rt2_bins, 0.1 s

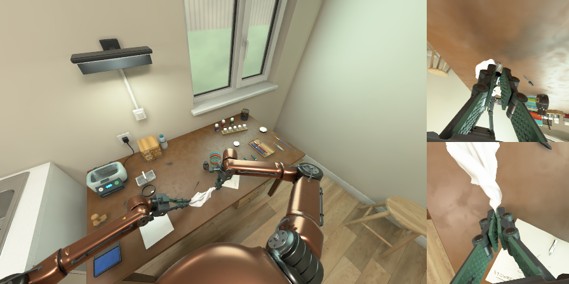R 500 -307 788, 3 24 -97, 100 -8 0, 2. L 512 -83 797, -8 -74 -67, 99 -11 1, 11. Camera 136 -44 1625, 61 -38 -70, -53 -85 0

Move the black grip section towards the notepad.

0 128 128 128 128 128 128 253 128 128 128 128 128 128 254
